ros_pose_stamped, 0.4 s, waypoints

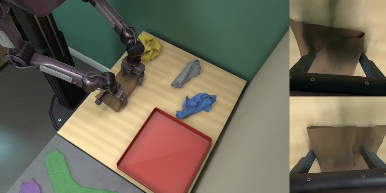R 369 -48 816, 0 18 -98, -100 0 0, 102. L 369 91 816, -1 -17 -99, 100 -1 -1, 97. Base. Camera 799 -510 1957, -24 42 -88, 85 53 2
right_pose: {position: {x: 0.3685, y: -0.0480, z: 0.8160}, orientation: {x: -0.703, y: 0.705, z: 0.063, w: 0.062}}
right_gripper: {position: 0.1018}
left_pose: {position: {x: 0.3688, y: 0.0907, z: 0.8161}, orientation: {x: 0.706, y: 0.703, z: -0.064, w: 0.057}}
left_gripper: {position: 0.0973}
base: {forward: 0.0000, left: 0.0000, turn_left: 0.000}

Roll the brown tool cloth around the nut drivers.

right_pose: {position: {x: 0.3715, y: -0.0476, z: 0.8169}, orientation: {x: -0.703, y: 0.705, z: 0.064, w: 0.062}}
right_gripper: {position: 0.0857}
left_pose: {position: {x: 0.3717, y: 0.0909, z: 0.8170}, orientation: {x: 0.706, y: 0.703, z: -0.061, w: 0.062}}
left_gripper: {position: 0.0863}
base: {forward: -0.0001, left: -0.0001, turn_left: 0.000}
